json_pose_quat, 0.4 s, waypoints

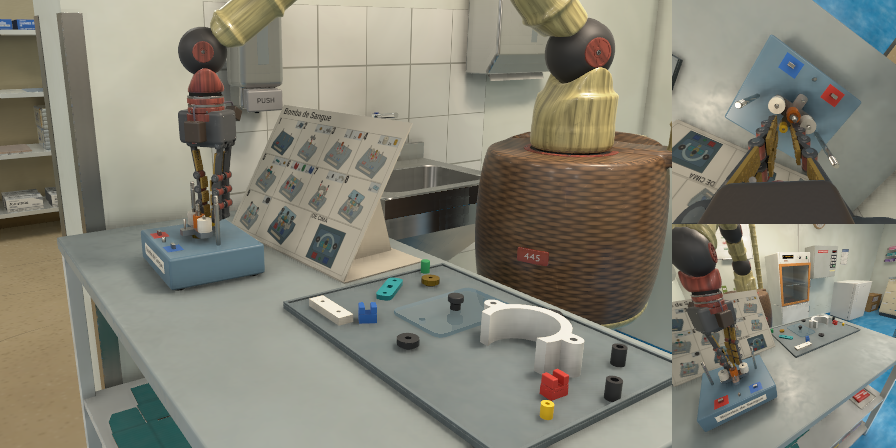R 589 -466 109, 0 0 -100, 24 -97 0, 20. Camera 1337 393 401, -76 -58 -28, -61 79 0
{"arm": {"position": [0.589, -0.466, 0.109], "rotation": [0.002, -0.993, -0.119, -0.001], "gripper": 0.020}}

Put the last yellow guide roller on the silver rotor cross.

{"arm": {"position": [0.591, -0.454, 0.173]}}
